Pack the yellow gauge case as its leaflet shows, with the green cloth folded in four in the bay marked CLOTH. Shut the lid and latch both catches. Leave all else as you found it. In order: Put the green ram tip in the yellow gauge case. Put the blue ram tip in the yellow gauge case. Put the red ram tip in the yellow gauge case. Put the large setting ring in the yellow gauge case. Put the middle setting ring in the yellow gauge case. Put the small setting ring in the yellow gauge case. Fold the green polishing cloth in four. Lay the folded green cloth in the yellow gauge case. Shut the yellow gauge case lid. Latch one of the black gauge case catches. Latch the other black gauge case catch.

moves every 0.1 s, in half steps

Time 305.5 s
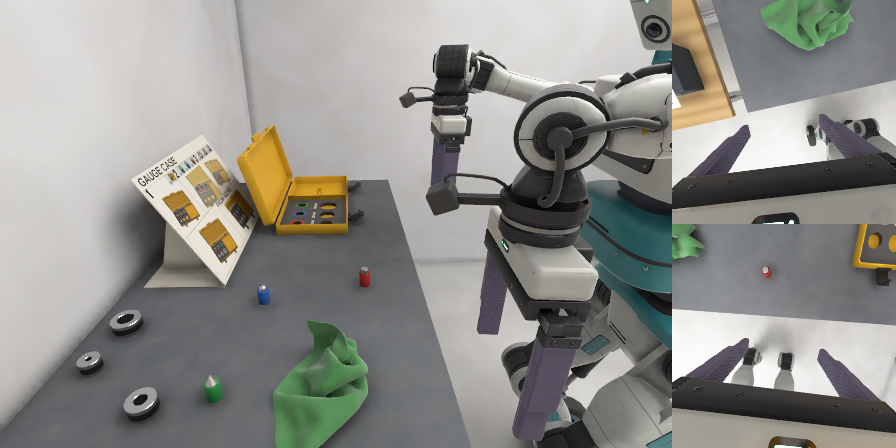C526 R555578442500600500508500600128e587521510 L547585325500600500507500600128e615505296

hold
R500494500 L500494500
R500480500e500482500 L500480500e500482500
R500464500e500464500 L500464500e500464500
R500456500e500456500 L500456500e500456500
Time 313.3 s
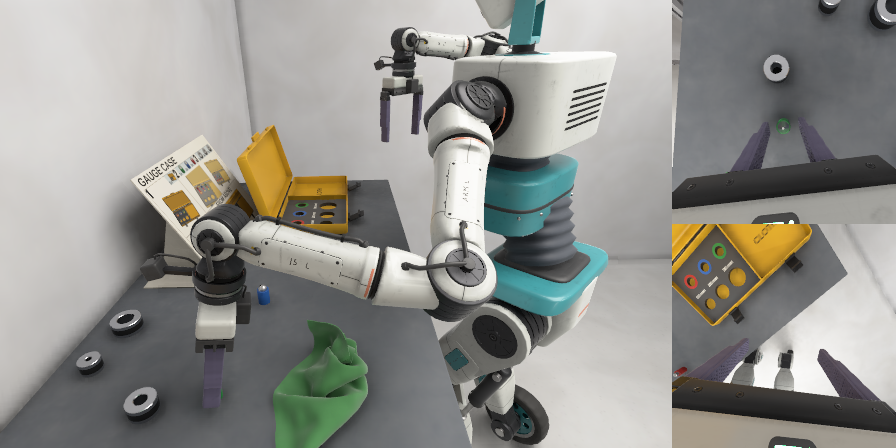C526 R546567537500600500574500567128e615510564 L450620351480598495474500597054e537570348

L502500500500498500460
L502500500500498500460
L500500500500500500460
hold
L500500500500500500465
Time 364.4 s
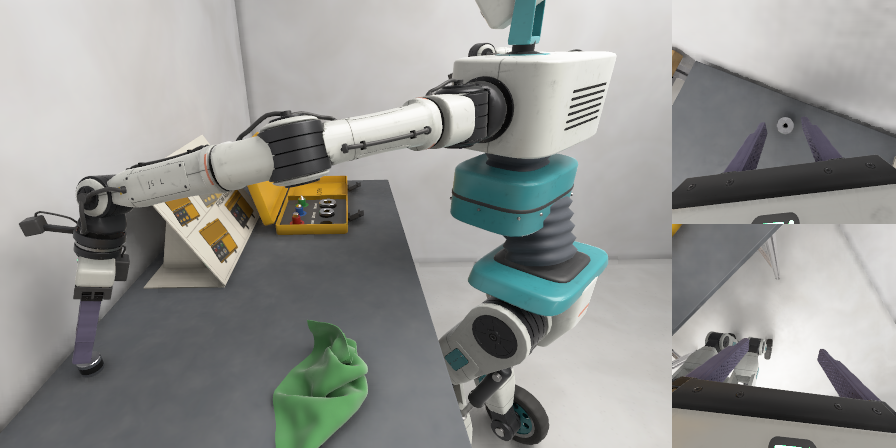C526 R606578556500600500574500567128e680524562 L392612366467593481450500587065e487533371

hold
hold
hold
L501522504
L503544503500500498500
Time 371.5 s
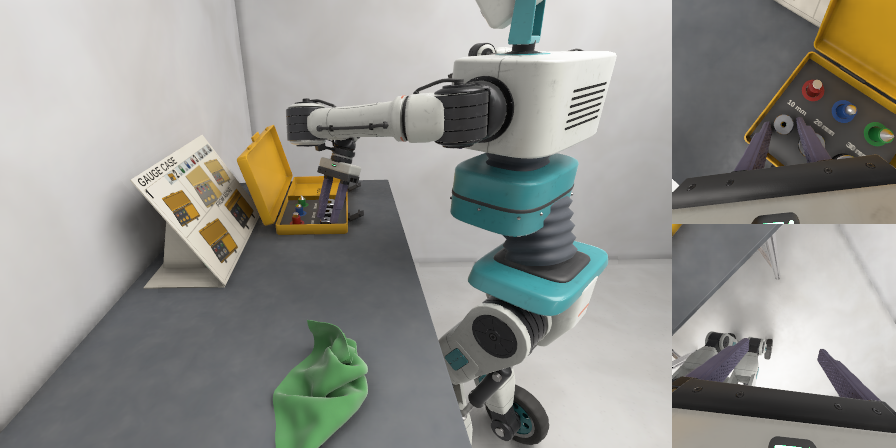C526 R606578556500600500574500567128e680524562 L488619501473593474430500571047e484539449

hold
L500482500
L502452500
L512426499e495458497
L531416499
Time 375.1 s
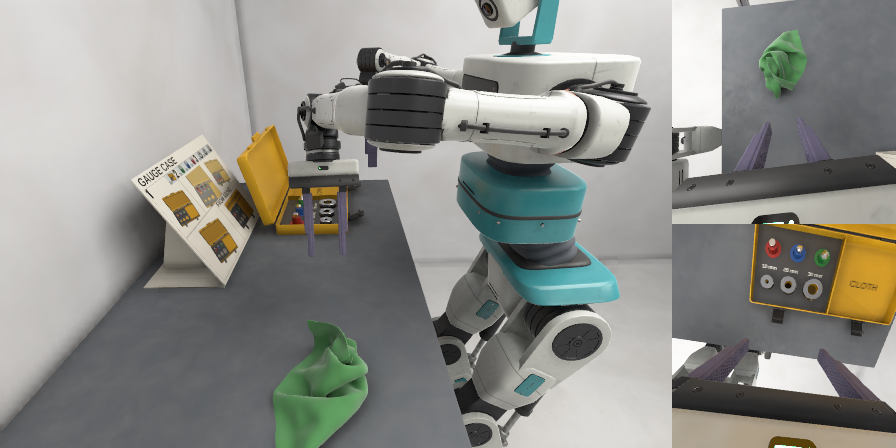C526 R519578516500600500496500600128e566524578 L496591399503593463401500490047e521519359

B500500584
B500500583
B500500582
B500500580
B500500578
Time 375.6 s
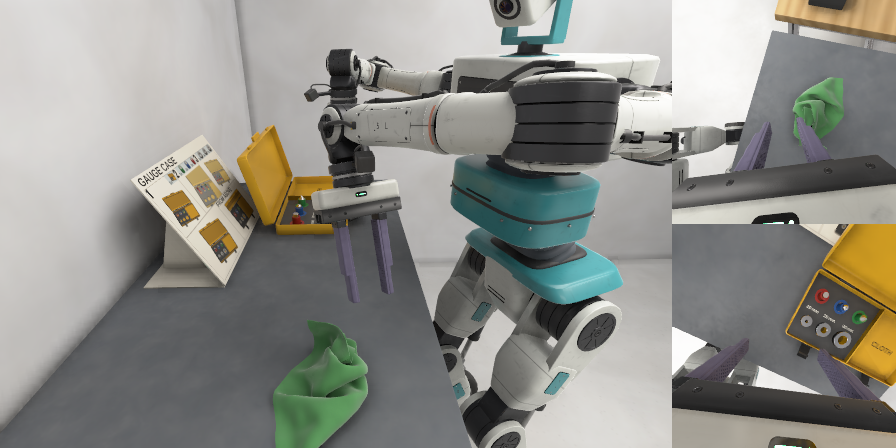C526 R503578488500600500468500595128e526524559 L513591370514593466407500462047e552519337

B500500576
B500500574
B500500571
B500500567
B500500563
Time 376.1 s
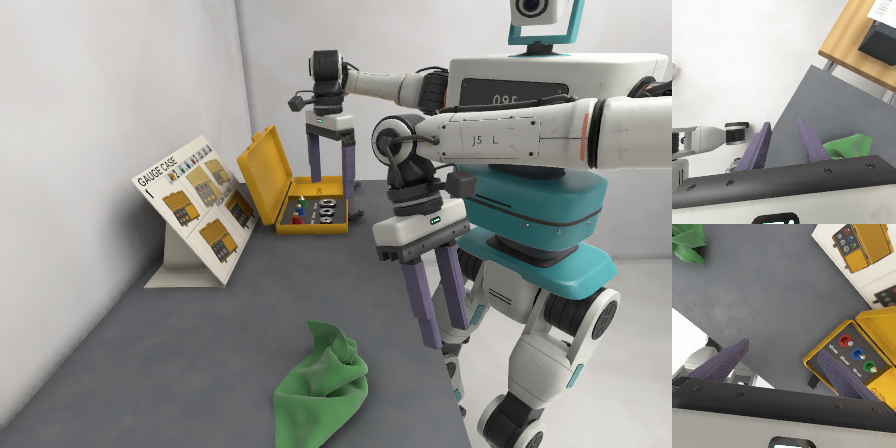C526 R494578456500600500441500580128e498524532 L540591346523593471423500436047e584519326

B500500558
B500500554
R500500502 B500500549
B500500544
L498500500 B500500539
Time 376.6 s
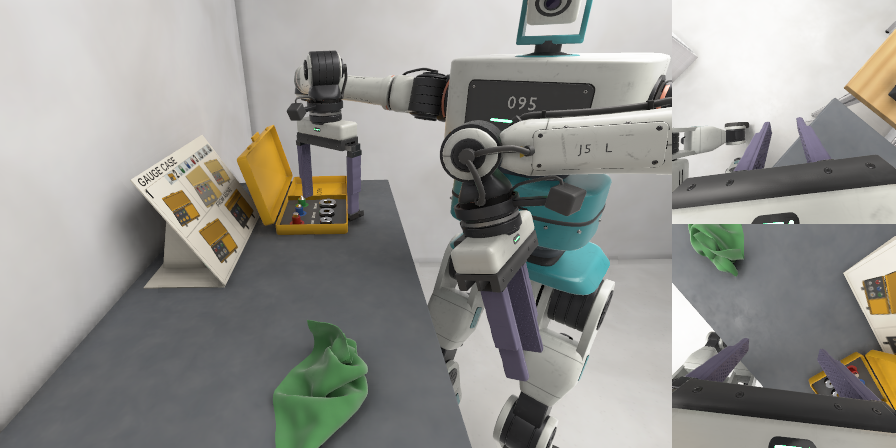C526 R494578434500600500426500568128e482524509 L560591335529593476437500423047e609519324

B500500533
B500500527
B500500521
B500500515
R500500502 L498500500 B500500509
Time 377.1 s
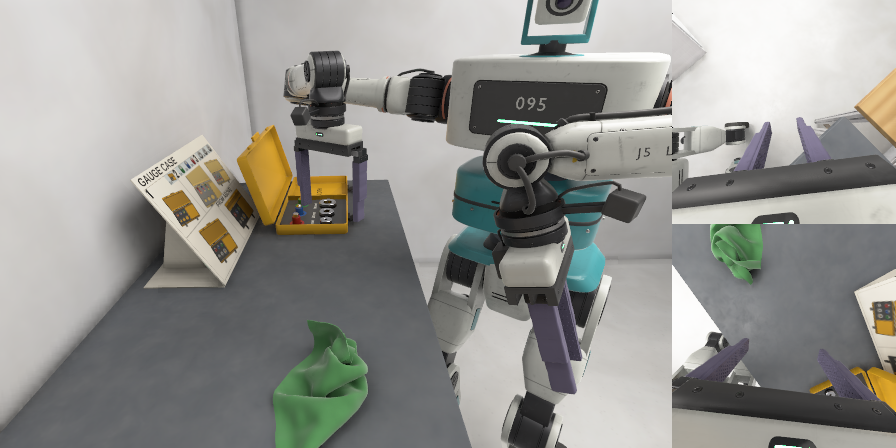C526 R496578425500600500421500561128e477524497 L569591331531593479444500417047e620519325

B499500504
L500500500500502498500 B490500501
B474500500
L503496503 B459500500
B450500500
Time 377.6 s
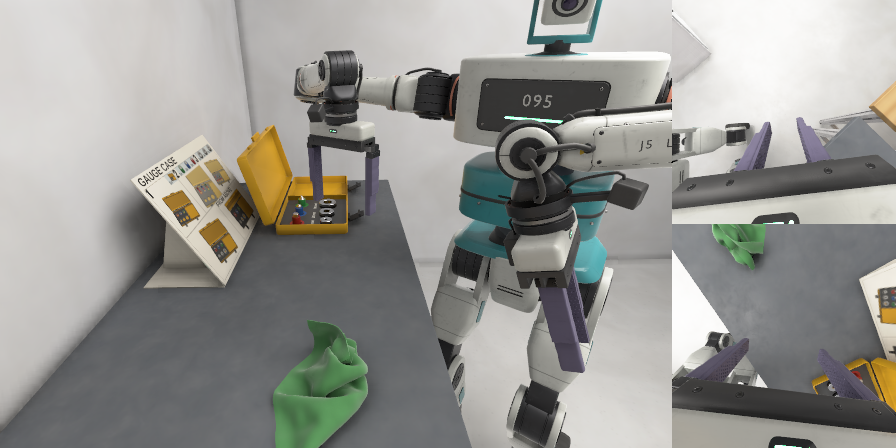C526 R504578435500600500421500561128e483524504 L577591342531593479443500418047e626519334

L500498502 B448500499
B453500499
B464500500
B480500501
B494500498
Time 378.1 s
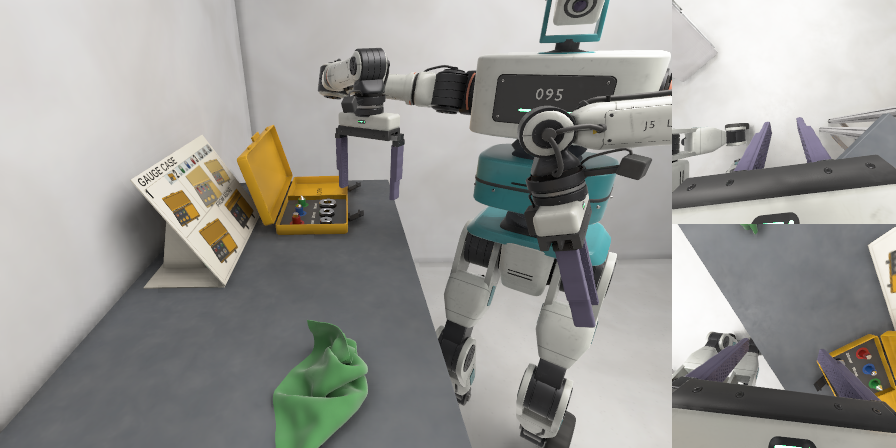C526 R516578451500600500421500561128e496524522 L589591358531593478443500418047e640519351

B501500491
B502500481
B501500470
L498500502 B500500459
R498500502 B499500450
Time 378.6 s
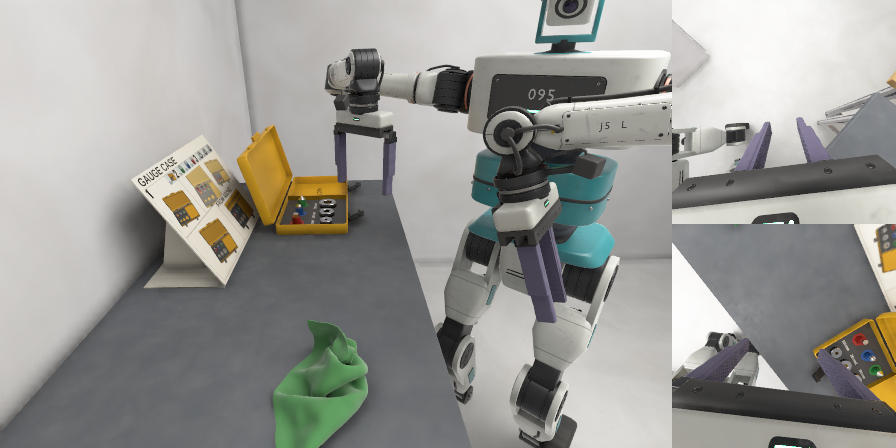C526 R514578462500600500428500569128e501524533 L576591361529593475435500424047e629519350

B499500442
B500500436
B500500430
R500500500 L498500500 B500500426
R500500502 B500500423
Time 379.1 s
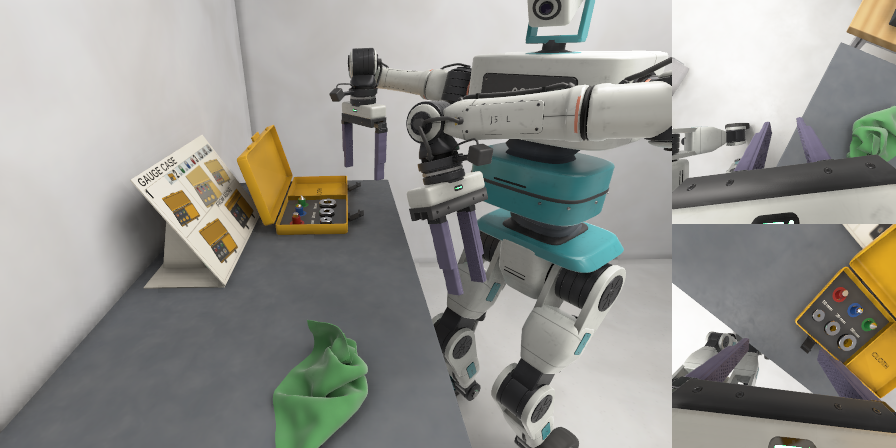C526 R515578492500600500448500586128e521524562 L550591378521593469417500444047e598519353

B500500422
B500500423
B500500426
B500500429
B500500434
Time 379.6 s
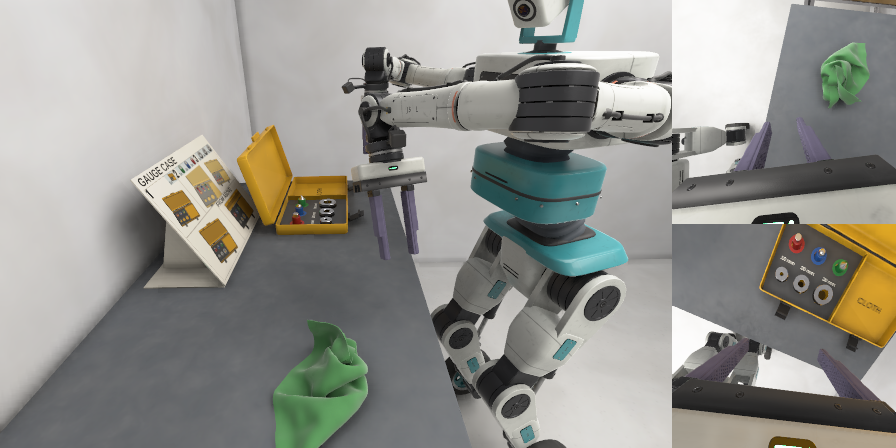C526 R526578522500600500475500597128e552524588 L526591403512592464405500470047e566519366

B500500441
B500500449
B500500457
R500500498 L502500498 B500500467
B500500477
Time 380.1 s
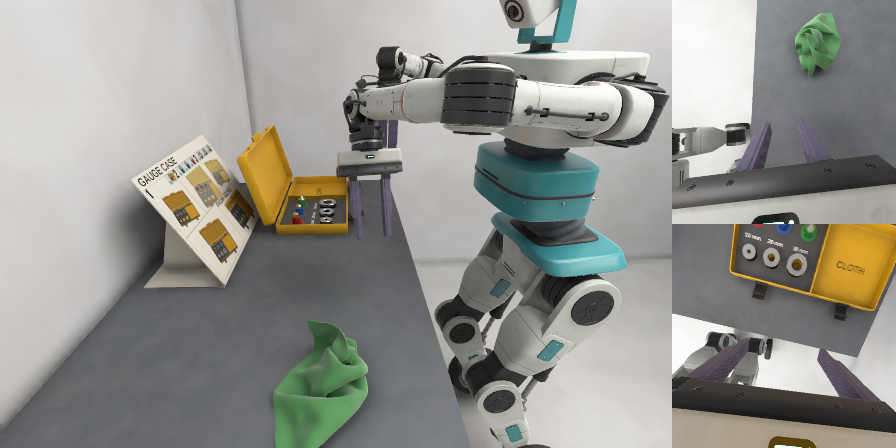C526 R536578538500600500491500600128e575524600 L517591421505592462401500486047e547519379

B500500488
R500500498 L500500498
hold
hold
hold
hold
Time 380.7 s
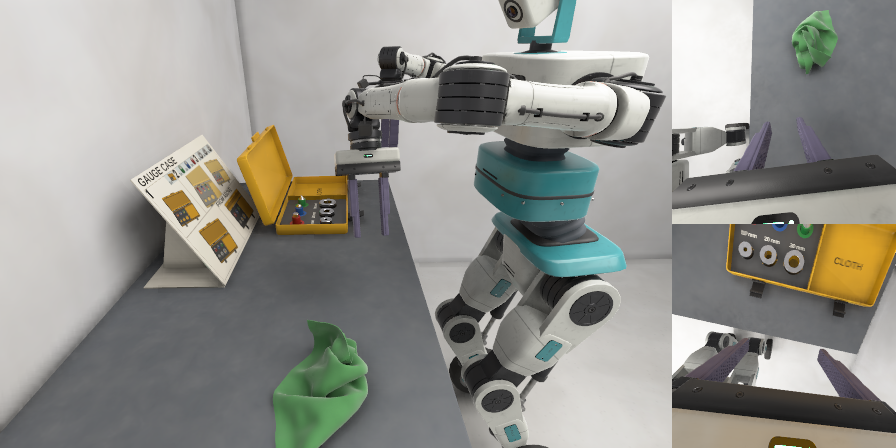C526 R537578539500600500493500600128e577524601 L516591422505593462401500488047e546519380

L493502487502514498493e506488490
L485502477505530495500e512478481
L479502470506540492500e516486470
L478502466506544492500e518496463
L478504464506544492500e520502461
